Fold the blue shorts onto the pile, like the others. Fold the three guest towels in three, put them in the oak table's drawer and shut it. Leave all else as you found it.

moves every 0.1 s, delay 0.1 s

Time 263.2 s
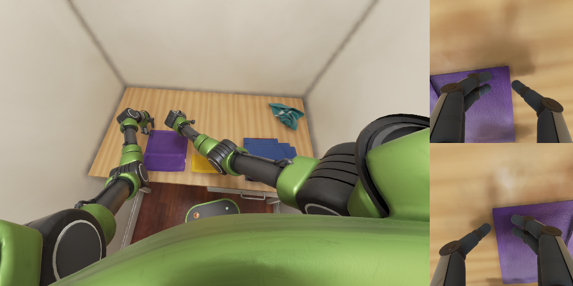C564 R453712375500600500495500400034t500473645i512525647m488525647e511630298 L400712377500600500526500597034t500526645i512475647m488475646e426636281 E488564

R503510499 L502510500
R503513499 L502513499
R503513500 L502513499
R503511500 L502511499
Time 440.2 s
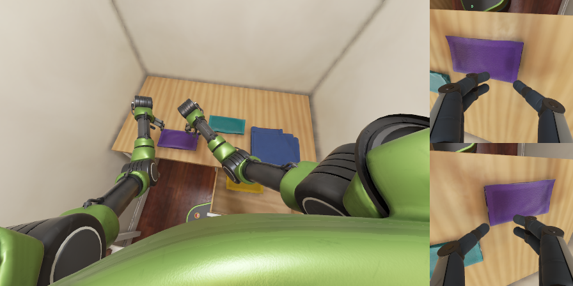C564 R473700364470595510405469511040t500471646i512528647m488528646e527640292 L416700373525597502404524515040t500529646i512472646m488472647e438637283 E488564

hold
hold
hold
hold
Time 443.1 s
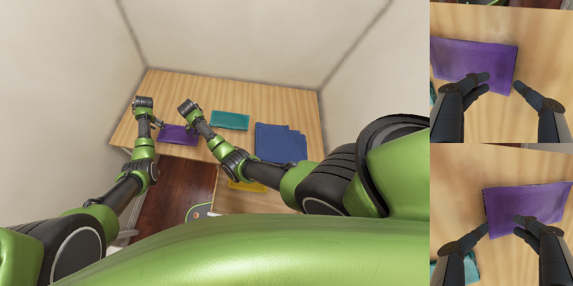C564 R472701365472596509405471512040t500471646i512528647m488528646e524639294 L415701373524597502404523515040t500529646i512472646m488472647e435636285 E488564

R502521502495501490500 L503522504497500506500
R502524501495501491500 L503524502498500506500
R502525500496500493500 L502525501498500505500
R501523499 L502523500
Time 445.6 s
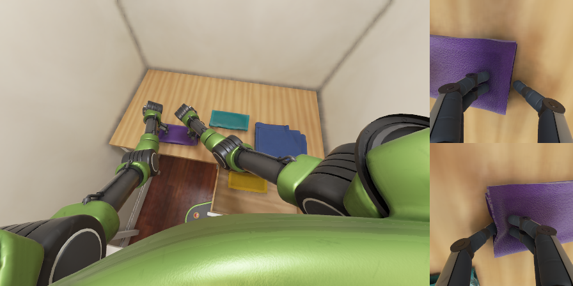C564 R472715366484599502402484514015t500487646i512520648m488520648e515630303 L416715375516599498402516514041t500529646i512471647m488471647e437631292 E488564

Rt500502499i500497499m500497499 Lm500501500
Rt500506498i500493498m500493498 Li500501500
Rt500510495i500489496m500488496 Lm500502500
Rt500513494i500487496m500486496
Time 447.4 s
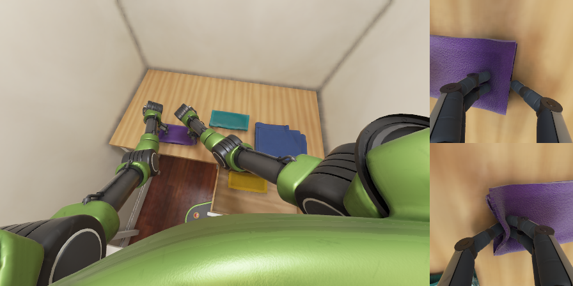C564 R472715366484599502402484514003t500496643i512516647m488515646e515630303 L416715375516599498402516514034t500525645i512473647m488474647e437631292 E488564

L503500498t500495500i500507499m500506500
L503500498t500495500m500506500
L503500499t500495500i500506500m500506500
L503500499t500495500i500506499m500507499
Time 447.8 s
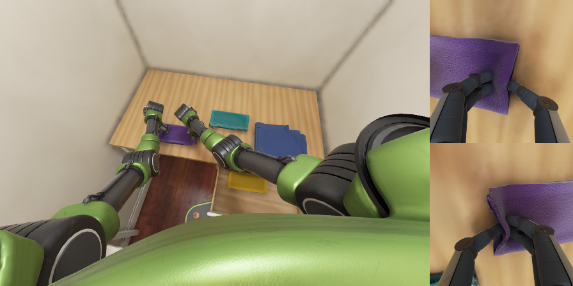C564 R472715366484599502402484514003t500496643i512516647m488515646e515630303 L418715375516599498402516514023t500518645i512477647m488479647e437631292 E488564

L503501498t500495500i500506499m500507499
L503501498t500495500i500507499m500507499
L503501498t500495500
L503501498t500495500i500506500m500507499
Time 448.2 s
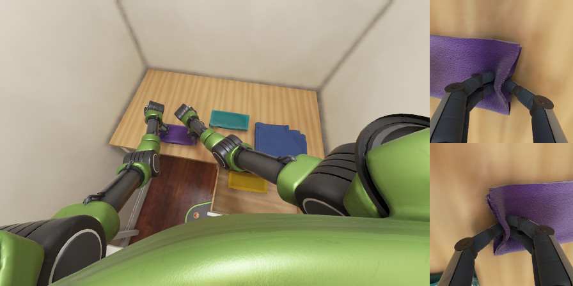C564 R472715366484599502402484514003t500496643i512516647m488515646e515630303 L418715375516599498402516514014t500513646i512480647m488482647e438632291 E488564

L503501498t500495500i500506500
Lt500494499i500506499m500504499
Lt500494499i500507499m500502499
Lt500496499i500507499
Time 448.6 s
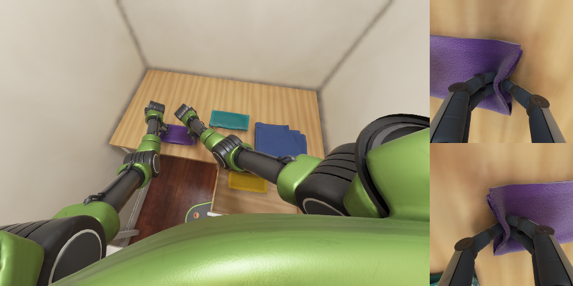C564 R472715366484599502402484514003t500496643i512516647m488515646e515630303 L419715375516599498402516514008t500509646i512483648m488484647e438632291 E488564

Lt500496498i500504498m500504498
Lt500492496i500508497m500509498
Lt500487493i500512495m500512496
L501501499t500487494i500513496m500513496
Lt500488494i500512496
hold
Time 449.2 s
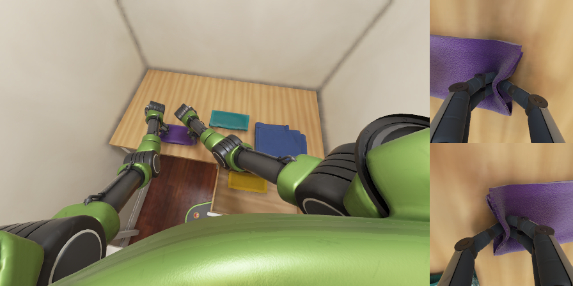C564 R472715366484599502402484514003t500496643i512516647m488515646e515630303 L419715375516599498402516514004t500505645i512485647m488484647e438632291 E488564

hold
R502500498 L500500499
R502498498500500500500 L501498498500500500500
R501495499501501501500 L501495498501501499500
R501492499501501502500 L502492498501501498500
R500488499501501503500 L502488498501501497500
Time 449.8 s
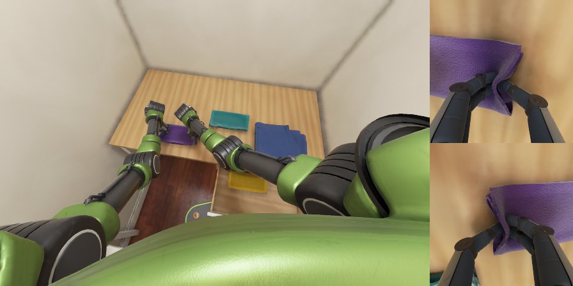C564 R472714366484599503402483514002t500496643i512516647m488514646e516631302 L420714374517599498402517514003t500505645i512485647m488485647e438632290 E488564

R499484499502501503500i500490496 L503483498501501497500
R499481499502501504500 L502481498501501496500
R500480499502501504500 L501480498501501495500
R501480499502500505500 L500480499500501495500
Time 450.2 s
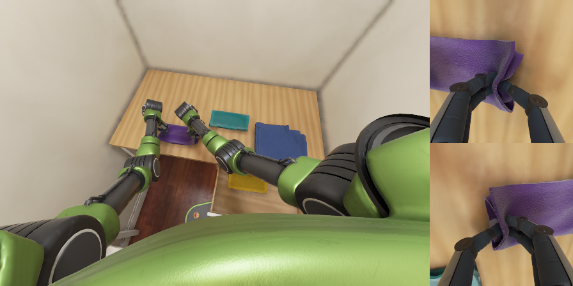C564 R471709366480598505403479515002t500496643i512514646m488514646e519634299 L420709374521598499403521516003t500505645i512485647m488485647e438634287 E488564

R501481499502500505500 L500480499500501495500
R501482499502500505500 L500482500500500495500
R501485499 L501485499
R502489499501500503500 L501489499500500497500
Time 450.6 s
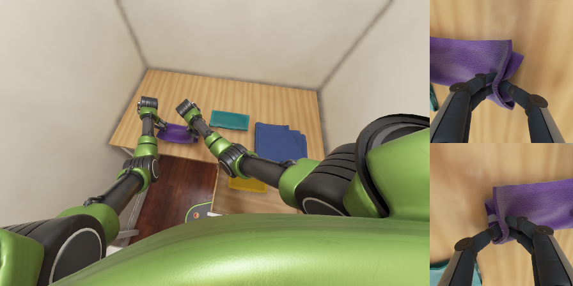C564 R471704366475597507404474514002t500496643i512514646m488514647e521636297 L420704374526597499405526516003t500505644i512485647m488485647e437635287 E488564

R501492499 L501492499
Rt500508496 L500495499
hold
hold
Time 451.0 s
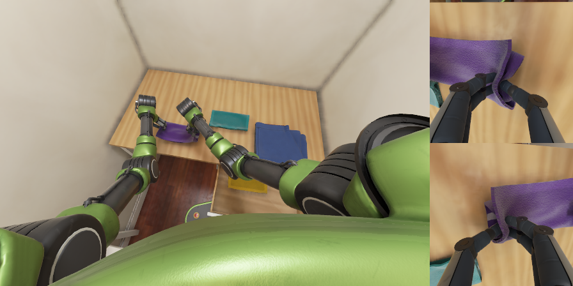C564 R471701366473596507405472514002t500496643i512514646m488514647e522637296 L420701374528596499405527516003t500505644i512485647m488485647e436635287 E488564

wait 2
R501500499 L501500499
R501502499500500499500 L501501499
R501505499 L501504499500500501500
R501507499499499498500 L501507499500499502500
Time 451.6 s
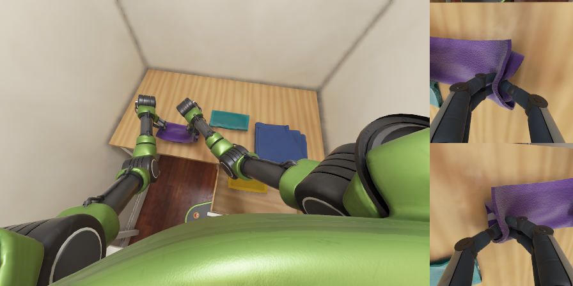C564 R471702366474596507405473514002t500496643i512514646m488514647e522637296 L420702374528596499405527516003t500505644i512485647m488485647e436635287 E488564

R501511499498499497500 L500511499499499504500
R501514500497499496500 L500514500499499505500
R501516500497499496500 L500516500499499505500
R501516499498499496500 L500517499499499505500
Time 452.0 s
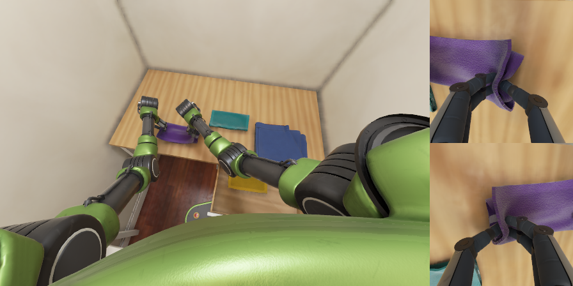C564 R472706366477597504404477514002t500496643i512514646m488514647e520635298 L420706374523597498404523515003t500505644i512485647m488485647e437634288 E488564

R501516499498499496500 L500517499499499505500
R501515498499500496500 L500516498500499505500
R502514498499500496500 L500514499500500505500
R502511498500500496500 L500512499501500504500
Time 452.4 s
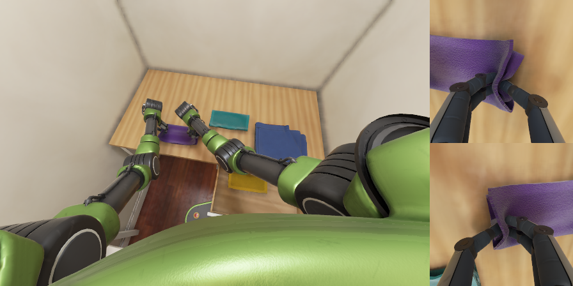C564 R472712366482598503403481514002t500495643i512514646m488514647e517632301 L420712374518598497403518514003t500505644i512485647m488485647e438633289 E488564

R502508499 L500508499
R502505499500500498500 L500506499
L500503499500500501500
hold
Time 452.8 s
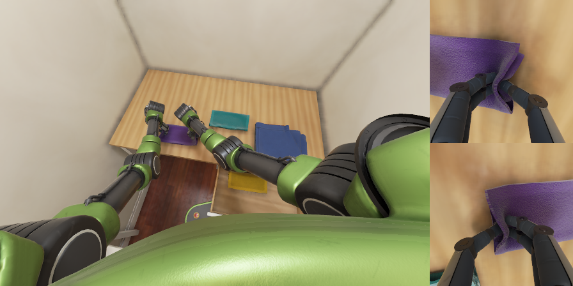C564 R472714366484599502402484514002t500495643i512515646m488514647e516631302 L419714374516599498402516514003t500505644i512485647m488485647e438632290 E488564

hold
R501500499
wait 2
Ri500491497
R502500499t500500499i500496498m500496498
Rt500486502i500507500m500507500
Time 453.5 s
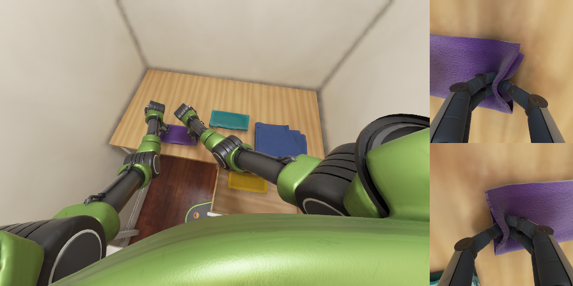C564 R472714366484599502402484514003t500495643i512515646m488514647e515630303 L419714375516599498402516514003t500505644i512485647m488485647e438632291 E488564

Rt500476502i500514500m500514500
Rt500476502i500514501m500515501
Rt500486500i500512500m500513500
Rt500495500i500509500m500509500
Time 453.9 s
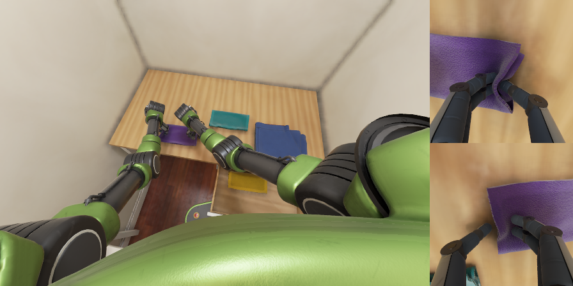C564 R472714366485599502402484514037t500472646i512526646m488527647e515630302 L419714374516599498402516514003t500505644i512485647m488485647e438632291 E488564

Ri500503500
Ri500499500m500499500
hold
R501499499m500497500
R502499499
R503499499
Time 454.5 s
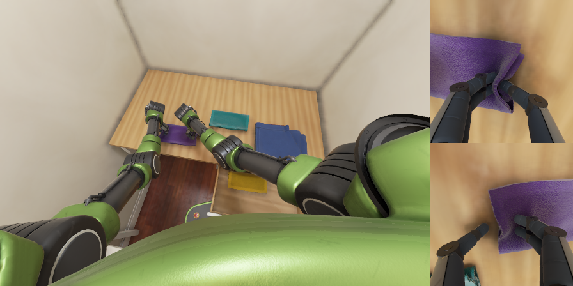C564 R472714366484599502402484514043t500470646i512530646m488530647e515630302 L419714374516599498402516514003t500505644i512485647m488485647e438632290 E488564

R504498498
hold
R503498498
R503498499
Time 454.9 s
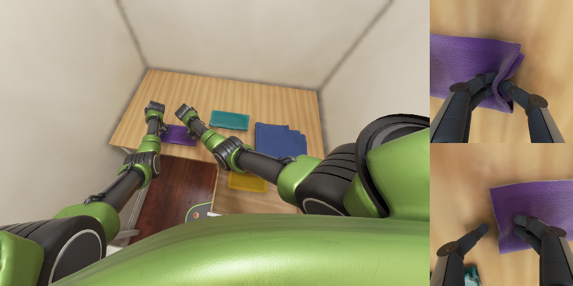C564 R473714366485599502402484514043t500470646i512530646m488530647e516631302 L419714374516599498402516514003t500505644i512485647m488485647e438632290 E488564

R503498499
R503499499
R503499499 L501499499
R503499499
